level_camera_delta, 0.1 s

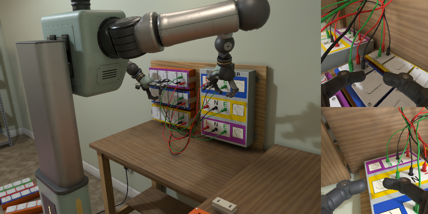R 262 296 1146, 6 96 27, -62 -17 77, 23, tips 0 -21 128, 23 101 131, 0 20 131, -23 103 129. L -28 379 1527, 66 67 -33, -49 72 49, 24, tips 0 22 129, 23 -102 130, 0 -20 131, -23 -110 121. Base. Camera 626, -2 28 96, 100 6 0

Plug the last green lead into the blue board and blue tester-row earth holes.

R485520458495514502506t500496501i500502498m500503500r500500500 L455495517503499502505t500503499i500498497m500496500r500489485 B499502502
